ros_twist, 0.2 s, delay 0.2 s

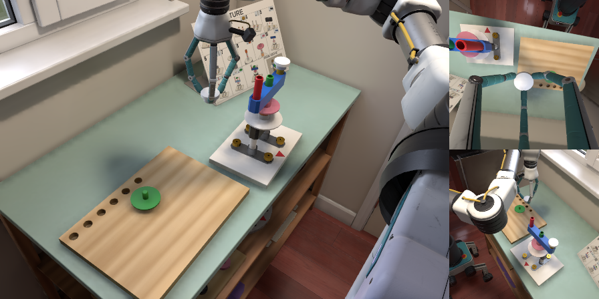R 519 -323 318, 0 0 -100, 35 94 0, 40, tips 0 -27 199, 22 13 199, -23 13 199. Base. Camera 86 277 830, 39 -62 -69, -81 -58 7

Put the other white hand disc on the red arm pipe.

twist: {linear: {x: -0.037, y: -0.152, z: 0.055}, angular: {x: 0.00, y: 0.00, z: 0.00}}
gripper: {position: 0.026}
thumb: {thumb_x: 0.000, thumb_y: 0.000, thumb_z: 0.000}
index: {index_x: 0.005, index_y: -0.002, index_z: 0.003}
middle: {middle_x: 0.000, middle_y: 0.000, middle_z: 0.000}
cmd_vel: {linear: {x: 0.000, y: 0.000}, angular: {z: 0.00}}
